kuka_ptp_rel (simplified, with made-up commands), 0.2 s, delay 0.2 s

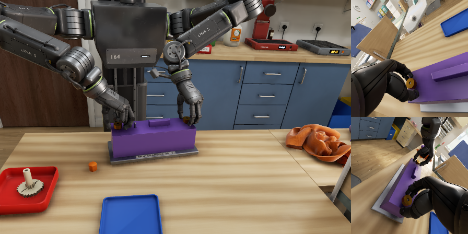R joints 106 49 -116 111 114 -41 -32, 463 -105 102, 0 -2 -100, 17 99 -2, 33, tips 13 16 105, 20 62 106, 5 62 105, -8 34 56, -18 33 50. L joints 118 27 -127 125 64 -75 124, 468 105 102, -1 -1 -100, -93 -37 1, 32, tips 13 -17 105, 20 -62 105, 5 -61 105, -8 -33 56, -18 -32 50. Torso joints 713. Base. Camera 1121 -181 481, -83 32 -47, 32 94 7

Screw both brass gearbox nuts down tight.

R: PTP_REL {A1 -1.89, A2 -6.39, A3 1.96, A4 -8.34, A5 2.62, A6 -13.98, A7 -18.48}
R: GRIP(24.6)
R: SET_thumb({thumb_x 0.0, thumb_y 5.2, thumb_z 0.0})
R: SET_index({index_x 0.0, index_y -5.4, index_z 0.0})
R: SET_middle({middle_x 0.0, middle_y -4.2, middle_z 1.1})
L: PTP_REL {A1 1.47, A2 -7.08, A3 -4.11, A4 -8.96, A5 16.34, A6 -0.70, A7 9.86}
L: GRIP(24.9)
L: SET_thumb({thumb_x -0.1, thumb_y -4.6, thumb_z -0.1})
L: SET_index({index_x 0.0, index_y 3.6, index_z 0.0})
L: SET_middle({middle_x 0.0, middle_y 3.6, middle_z 0.0})
